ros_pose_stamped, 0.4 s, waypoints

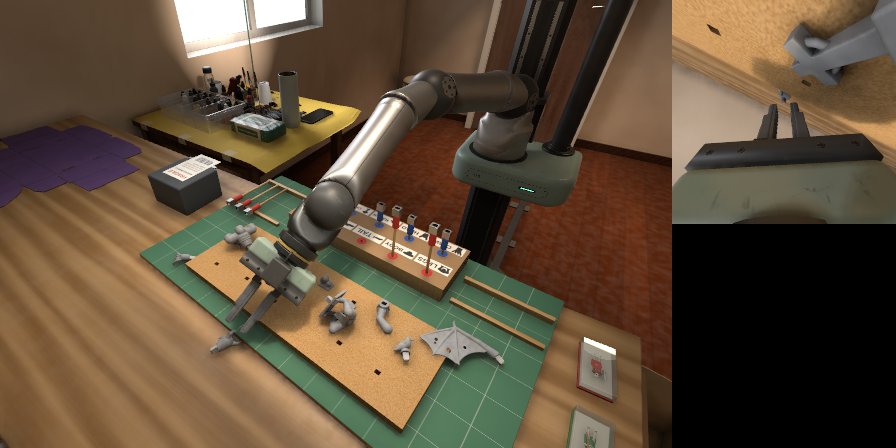R 922 -172 42, 78 -21 -59, -13 86 -48, 17. Base. Camera 1122 138 491, -66 -44 -61, -56 83 0
pose: {position: {x: 0.9223, y: -0.1720, z: 0.0423}, orientation: {x: -0.168, y: 0.876, z: -0.199, w: 0.406}}
gripper: {position: 0.0174}
base: {forward: 0.0000, left: 0.0000, turn_left: 0.000}

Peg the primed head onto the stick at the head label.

pose: {position: {x: 0.9331, y: -0.1770, z: 0.0303}, orientation: {x: -0.159, y: 0.886, z: -0.205, w: 0.384}}
base: {forward: -0.0002, left: 0.0000, turn_left: 0.000}
